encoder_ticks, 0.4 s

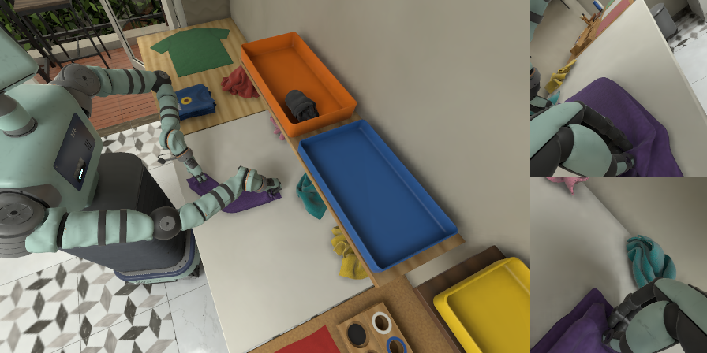R joints 70 10 -53 40 49 -55 49, 666 -10 795, 1 0 -100, 97 23 1, 2, tips 13 33 103, 18 48 105, 4 48 104. L joints 46 50 -70 125 42 -67 65, 372 71 795, 2 -2 -100, -72 69 -3, 1, tips 12 -34 104, 18 -47 105, 4 -48 105. Torso joints 244. Base. Camera 586 -464 1696, 6 50 -86, 100 -10 1
2841,2156,1450,2499,2611,1418,2608,2,13,33,103,18,48,105,4,48,104,2568,2620,1248,3471,2527,1286,2792,1,12,-34,104,18,-47,105,4,-48,105,244,0,0,2048

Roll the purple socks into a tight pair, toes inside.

2855,2140,1452,2456,2617,1439,2584,25,13,19,105,18,58,106,3,56,106,2562,2626,1248,3478,2523,1288,2792,23,13,-20,104,18,-57,105,4,-57,105,244,0,0,2048
